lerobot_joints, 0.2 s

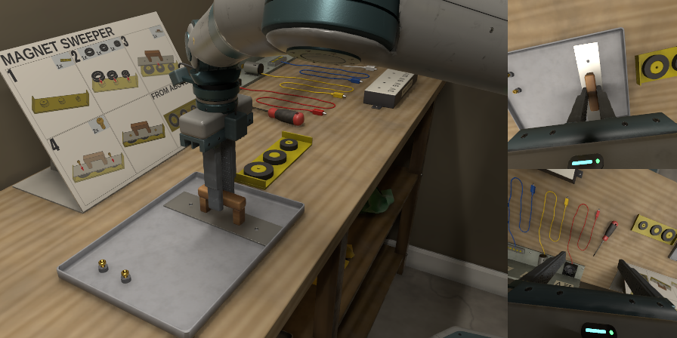R joints 115 35 -101 72 -72 100 -143, 694 -289 254, 0 0 -100, 0 100 0, 128. L joints 114 38 -124 102 106 -69 41, 612 242 44, 0 0 -100, -25 -97 1, 22. Torso joints 627. Camera 338 875 473, 28 -83 -48, -95 -32 0
{"right_j1.pos": 115.4, "right_j2.pos": 35.2, "right_j3.pos": -100.7, "right_j4.pos": 72.1, "right_j5.pos": -71.7, "right_j6.pos": 100.2, "right_j7.pos": -143.4, "right_grip.pos": 100, "left_j1.pos": 113.9, "left_j2.pos": 38.5, "left_j3.pos": -123.8, "left_j4.pos": 102.0, "left_j5.pos": 105.5, "left_j6.pos": -68.7, "left_j7.pos": 40.6, "left_grip.pos": 17, "t1.pos": 627.4}

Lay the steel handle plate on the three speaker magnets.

{"right_j1.pos": 115.5, "right_j2.pos": 35.3, "right_j3.pos": -100.7, "right_j4.pos": 72.3, "right_j5.pos": -71.7, "right_j6.pos": 100.2, "right_j7.pos": -143.3, "right_grip.pos": 100, "left_j1.pos": 115.5, "left_j2.pos": 38.2, "left_j3.pos": -122.5, "left_j4.pos": 102.3, "left_j5.pos": 106.6, "left_j6.pos": -70.5, "left_j7.pos": 38.8, "left_grip.pos": 0, "t1.pos": 627.5}
